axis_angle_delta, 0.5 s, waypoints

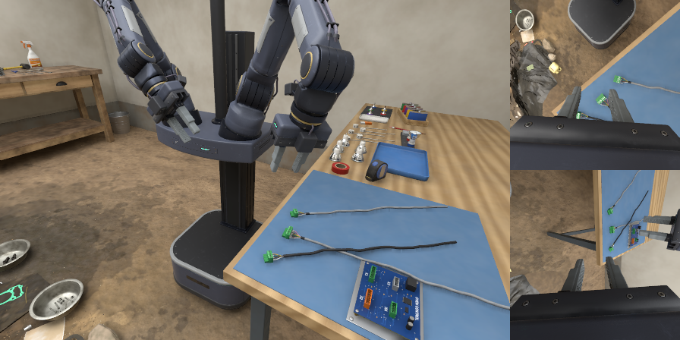R 387 178 202, 3 68 -73, 1 73 68, 34. L 374 437 168, -13 -29 -95, -65 75 -14, 44. Camera 858 589 424, -80 -38 -47, -44 90 3

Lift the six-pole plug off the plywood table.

right position: 0.8 10.7 -5.7; rotation: 1.00 -0.03 -0.03 32.7
left position: 1.5 2.1 -5.2; rotation: -0.31 0.29 0.91 32.6
